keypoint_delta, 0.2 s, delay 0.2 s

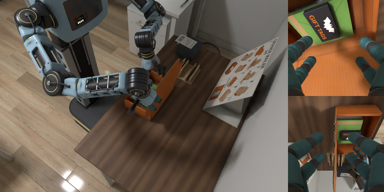R 25 726 441, 17 95 26, -83 0 55, 35, tips 19 -26 131, 19 26 131, -19 26 131, -19 -26 131. L 65 840 642, 25 94 -25, 78 -5 62, 68, tips 18 42 131, 19 -42 131, -19 -42 131, -19 41 131. Base. Camera 1776, 1 84 54, 100 -1 0

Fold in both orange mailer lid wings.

R500500500504500497496500502t500500500i500500500m500500500r500500499 L534451530484504468464504524t500500500i500500500m500500500r500500500 B500500500
